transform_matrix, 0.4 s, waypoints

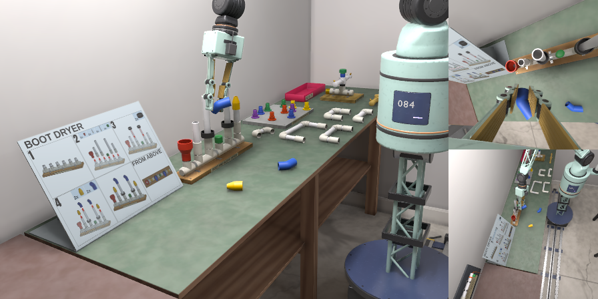R 556 -559 262, 32 -2 -95, -88 38 -30, 30. Base. Camera 1804 311 650, -78 -53 -34, -54 84 -6
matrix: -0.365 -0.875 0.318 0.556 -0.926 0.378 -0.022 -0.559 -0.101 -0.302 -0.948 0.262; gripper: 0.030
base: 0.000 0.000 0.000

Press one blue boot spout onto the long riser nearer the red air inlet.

matrix: -0.629 -0.593 0.502 0.521 -0.662 0.747 0.052 -0.602 -0.406 -0.300 -0.863 0.292; gripper: 0.000
